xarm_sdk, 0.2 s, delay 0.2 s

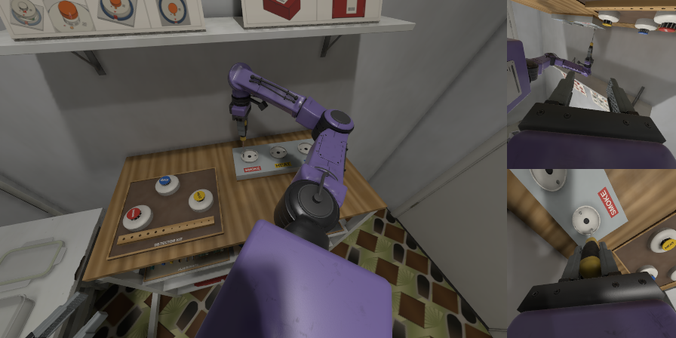R 400 -577 214, 1 -1 -100, -22 98 -1, 30. L 395 81 194, 0 -100 -6, 100 0 0, 60. Base. Head -62 49. Camera 85 -68 648, 30 -58 -75, -89 -46 0
right.set_servo_cartesian([400.1, -576.9, 214.0, -179.6, 0.2, -167.4])
right.set_gripper_position(272)
left.set_servo_cartesian([395.2, 81.4, 193.9, -175.5, 86.8, 94.7])
left.set_gripper_position(546)
base.move(0.0, 0.0, 0.0)
head.move(-62.5, 49.1)

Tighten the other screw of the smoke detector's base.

right.set_servo_cartesian([401.7, -572.9, 210.8, -180.2, 0.2, -221.2])
right.set_gripper_position(185)
left.set_servo_cartesian([396.0, 80.9, 193.7, -174.6, 86.7, 95.7])
